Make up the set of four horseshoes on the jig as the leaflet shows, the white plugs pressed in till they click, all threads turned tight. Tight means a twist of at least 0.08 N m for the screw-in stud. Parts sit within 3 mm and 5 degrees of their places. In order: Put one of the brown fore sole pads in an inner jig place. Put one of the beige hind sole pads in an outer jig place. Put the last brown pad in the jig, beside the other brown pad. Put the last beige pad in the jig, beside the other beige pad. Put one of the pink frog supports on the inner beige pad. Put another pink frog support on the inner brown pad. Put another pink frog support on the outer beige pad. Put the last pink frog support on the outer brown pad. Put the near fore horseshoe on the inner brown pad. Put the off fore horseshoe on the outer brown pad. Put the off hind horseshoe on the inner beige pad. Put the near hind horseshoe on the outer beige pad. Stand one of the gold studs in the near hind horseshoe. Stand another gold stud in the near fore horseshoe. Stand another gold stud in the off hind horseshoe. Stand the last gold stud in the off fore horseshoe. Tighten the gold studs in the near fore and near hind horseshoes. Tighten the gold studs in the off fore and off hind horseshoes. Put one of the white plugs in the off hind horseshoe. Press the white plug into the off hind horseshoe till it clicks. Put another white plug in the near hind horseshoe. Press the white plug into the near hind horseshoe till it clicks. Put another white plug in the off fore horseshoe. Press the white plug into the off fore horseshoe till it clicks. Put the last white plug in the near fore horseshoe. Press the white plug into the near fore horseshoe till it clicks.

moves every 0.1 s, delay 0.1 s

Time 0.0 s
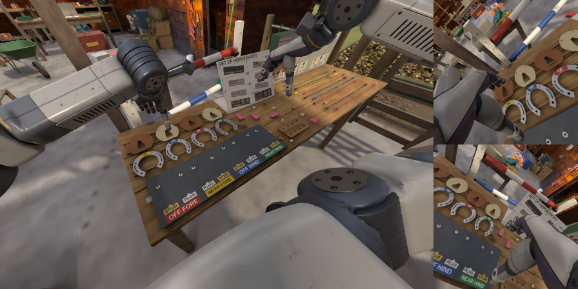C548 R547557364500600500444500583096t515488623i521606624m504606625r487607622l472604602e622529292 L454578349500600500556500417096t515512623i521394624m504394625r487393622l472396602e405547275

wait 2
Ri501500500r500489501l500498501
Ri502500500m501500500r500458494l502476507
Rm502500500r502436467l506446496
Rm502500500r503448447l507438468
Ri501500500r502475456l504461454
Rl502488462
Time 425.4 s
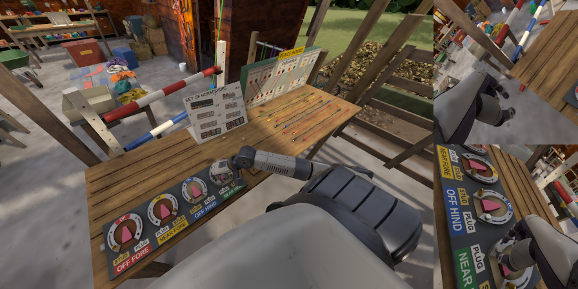C548 R503664337500600500402500519010t515529624i515565626m506544573r490540566l478540559e602604304 L351596275500600500523500403010t515471625i515435625m507457574r490460566l479461559e372559172

Rt500505500i501494500
Rt499504500i500494500
Rt499504500i500494500
Rt500504500i501494500
Rt500505500i501494499
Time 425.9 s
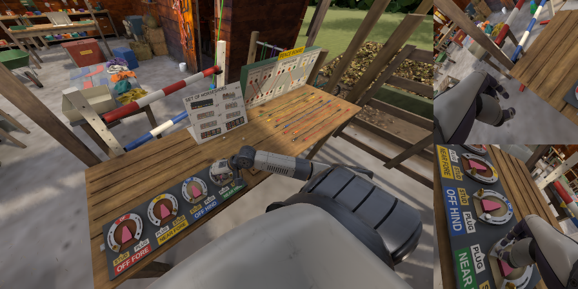C548 R503664337500600500402500519000t515536624i516555626m506544574r490540566l479539559e602604304 L351596275500600500523500403010t515471625i515435625m507457574r490460566l479461559e372559172

Rt500505500
Rt500505500
Rt500503499i500496499
Rt501505498i501494498m500500497r500500497l500500498
hold
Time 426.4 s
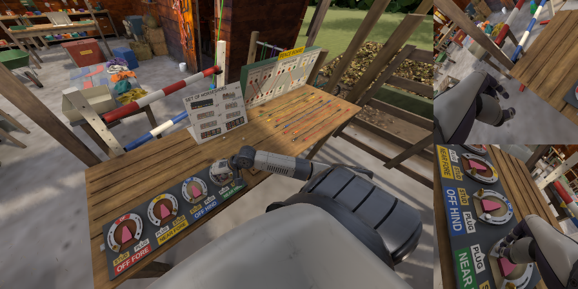C548 R503664337500600500402500519000t515540625i517551626m506544574r490540566l479539559e602604304 L351596275500600500523500403010t515471625i515435625m507457574r490460566l479461559e372559172

Rm500500497r500500497l500500497
Rm500500497r500500497l500501498
R500502500m500500497r500501498l500501498
R500504500r500501498
R500507500
R500508500
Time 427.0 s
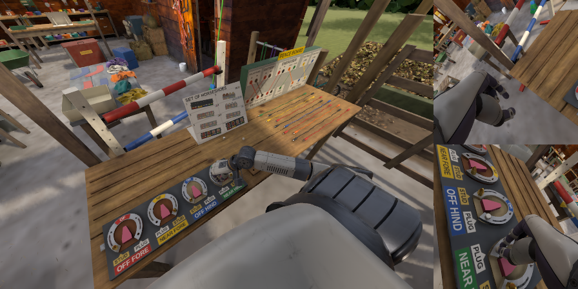C548 R503665337500600500402500519000t515540624i517551625m506544569r490541562l478540556e602604304 L351596275500600500523500403010t515471625i515435625m507457574r490460566l479461559e372559172

R500508500i500496499
R501511500t501514495i502487495
R501513500t503525490i504477489m500500498r500501499l500500499
R501516501t503527488i505474487m500500497r500501497l500501498
Rt503522491i504479490
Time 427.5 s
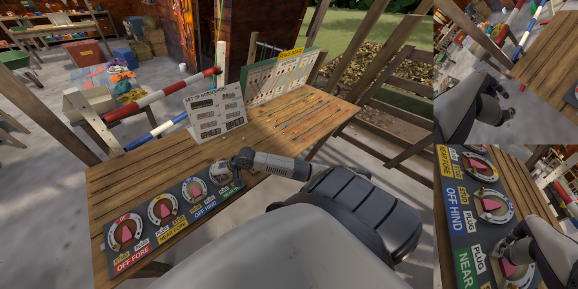C548 R503666337499600500402499519000t515540624i517549625m506544568r490541561l478540555e601605304 L351595275500600500523500403010t515471625i515435625m507457574r490460566l479461559e372559173

R501516501t502516494i503485494
Rt501511497i501491497
Rt501508498i501494498m500500502r500500502l501499501
Rt501506499i500498499m500500503r500499503l501499502
R502513501m500500504r500500502l500500502
R501499501500501500500t501502499i500502500m500500503r500500502l500500502
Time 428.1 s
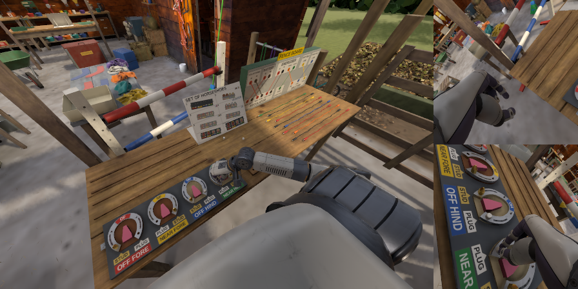C548 R503667338500600500402500519000t514539624i517549625m506544567r490542560l479540554e601605305 L351596275500600500523500403010t515471625i515435625m507457574r490460566l479461559e372559173

R500484503500503500500t501494500i499511501m500500504r500499503l500499503
R500479511500511501500t501488500i498519502m500500504r500499505
R502481519501520501500t500489500i498516500m500500504r500498503l501499503
R505489532500527501500t500492500i499509499m500500502r500500502l500500502
R506492547500531500500
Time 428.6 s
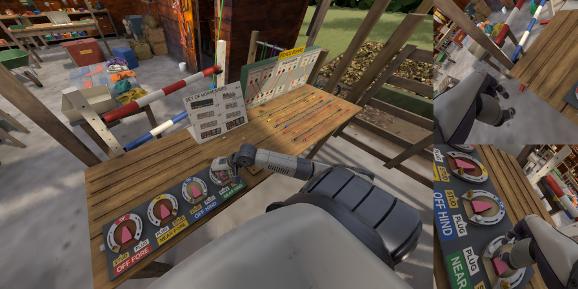C548 R503660341499600501407499537010t515529624i515565626m506544574r490540565l479539559e602606301 L351595275500600500523500403010t515471625i515435625m507457574r490460566l479461559e372559172

R507494562500532500500
R507497568500532499500
R509499571500530500500
R509500571501529500500
R509502570501528500500
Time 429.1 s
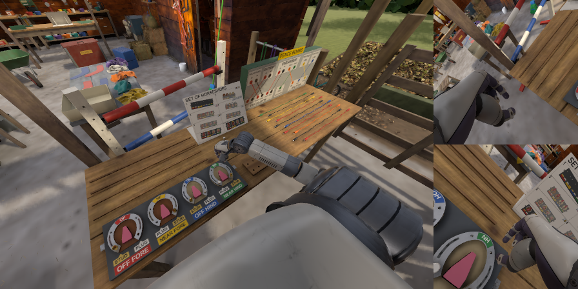C548 R507658371499600500437500578013t515527624i515566625m506544574r490540566l478539559e589615305 L351596275500600500523500403010t515471625i515435625m507457574r490460566l479461559e372559172

R508504571501528499500
R508507570500529499500
R508509570500530499500
R507512563501531500500
R506513555501530499500
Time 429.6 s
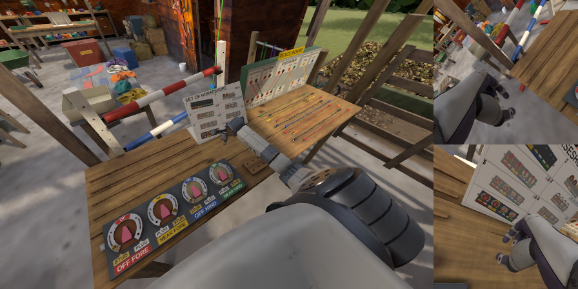C548 R512661405500600499481501598013t515527624i515566625m506544574r490540566l478539559e566618318 L351595275500600500523500403010t515471625i515435625m507457574r490460566l479461559e372559172

R504514539501526499500
R503512527501522499500
R501512515501514499500
R501511508501507499500
hold
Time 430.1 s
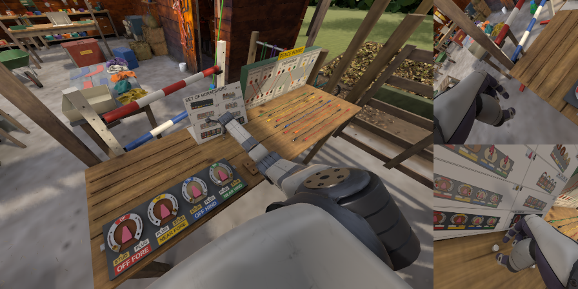C548 R513667420500600500516500599013t515527624i515566625m506544574r490540566l478539559e552616324 L351596275500600500523500403010t515471625i515435625m507457574r490460566l479461559e372559172

R501503501501501500500
hold
hold
hold
R500501500500502500500
R500501500499505500500
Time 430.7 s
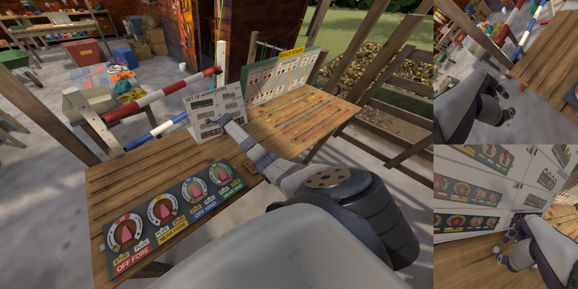C548 R513668421500600501519499598013t515527624i515566625m506544574r490540566l478539559e550616324 L351596275500600500523500403010t515471625i515435625m507457574r490460566l479461559e372559172

R500502500499509500500
R500502500500511500500
R499504500500513500500
R499505500500513500500
R500508500500511500500
